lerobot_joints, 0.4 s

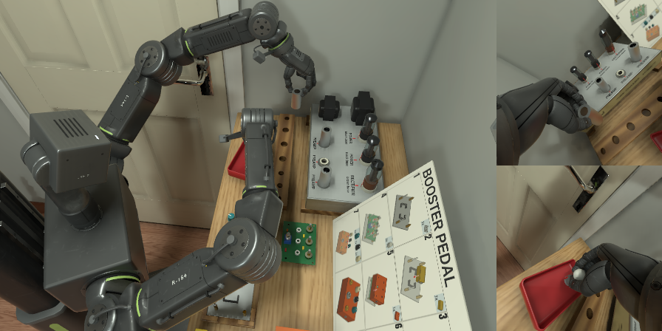R joints 120 8 -98 82 124 -54 -7, 467 142 78, 0 0 -100, 22 97 0, 12, tips 13 27 104, 20 52 105, 4 52 105, -9 36 47, -18 35 43. L joints 131 28 -112 55 126 -73 -9, 621 175 195, -1 0 -100, -83 56 0, 19, tips 13 -21 105, 20 -53 106, 5 -51 104, -8 -36 47, -18 -35 43. Torso joints 504. Base. Camera 274 -488 809, 18 60 -78, 94 -33 -4
{"right_j1.pos": 119.8, "right_j2.pos": 8.2, "right_j3.pos": -97.8, "right_j4.pos": 81.6, "right_j5.pos": 123.6, "right_j6.pos": -54.4, "right_j7.pos": -6.6, "right_grip.pos": 15, "right_thumb_x.pos": 13.3, "right_thumb_y.pos": 27.2, "right_thumb_z.pos": 104.1, "right_index_x.pos": 19.7, "right_index_y.pos": 51.9, "right_index_z.pos": 105.4, "right_middle_x.pos": 3.8, "right_middle_y.pos": 51.8, "right_middle_z.pos": 104.9, "right_ring_x.pos": -8.8, "right_ring_y.pos": 35.7, "right_ring_z.pos": 47.1, "right_little_x.pos": -18.4, "right_little_y.pos": 34.9, "right_little_z.pos": 42.9, "left_j1.pos": 131.0, "left_j2.pos": 28.3, "left_j3.pos": -111.6, "left_j4.pos": 55.3, "left_j5.pos": 125.6, "left_j6.pos": -73.2, "left_j7.pos": -8.7, "left_grip.pos": 23, "left_thumb_x.pos": 12.8, "left_thumb_y.pos": -20.8, "left_thumb_z.pos": 104.5, "left_index_x.pos": 20.5, "left_index_y.pos": -52.7, "left_index_z.pos": 106.1, "left_middle_x.pos": 5.1, "left_middle_y.pos": -51.2, "left_middle_z.pos": 104.3, "left_ring_x.pos": -8.3, "left_ring_y.pos": -35.8, "left_ring_z.pos": 46.9, "left_little_x.pos": -18.4, "left_little_y.pos": -34.7, "left_little_z.pos": 42.9, "t1.pos": 504.4, "forward.pos": 0.0, "left.pos": 0.0, "turn_left.pos": 0.0}

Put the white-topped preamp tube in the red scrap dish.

{"right_j1.pos": 119.2, "right_j2.pos": 8.6, "right_j3.pos": -98.2, "right_j4.pos": 82.7, "right_j5.pos": 123.0, "right_j6.pos": -53.2, "right_j7.pos": -6.3, "right_grip.pos": 1, "right_thumb_x.pos": 14.9, "right_thumb_y.pos": 50.3, "right_thumb_z.pos": 94.1, "right_index_x.pos": 17.3, "right_index_y.pos": 37.4, "right_index_z.pos": 100.0, "right_middle_x.pos": 4.2, "right_middle_y.pos": 38.9, "right_middle_z.pos": 98.6, "right_ring_x.pos": -9.1, "right_ring_y.pos": 36.1, "right_ring_z.pos": 47.1, "right_little_x.pos": -18.1, "right_little_y.pos": 35.0, "right_little_z.pos": 42.8, "left_j1.pos": 131.0, "left_j2.pos": 28.3, "left_j3.pos": -111.6, "left_j4.pos": 55.3, "left_j5.pos": 125.6, "left_j6.pos": -73.3, "left_j7.pos": -8.7, "left_grip.pos": 4, "left_thumb_x.pos": 15.5, "left_thumb_y.pos": -31.2, "left_thumb_z.pos": 102.4, "left_index_x.pos": 18.6, "left_index_y.pos": -42.7, "left_index_z.pos": 103.0, "left_middle_x.pos": 5.1, "left_middle_y.pos": -50.7, "left_middle_z.pos": 104.1, "left_ring_x.pos": -8.3, "left_ring_y.pos": -36.0, "left_ring_z.pos": 46.7, "left_little_x.pos": -17.8, "left_little_y.pos": -33.9, "left_little_z.pos": 43.5, "t1.pos": 504.3, "forward.pos": 0.0, "left.pos": 0.1, "turn_left.pos": 0.0}
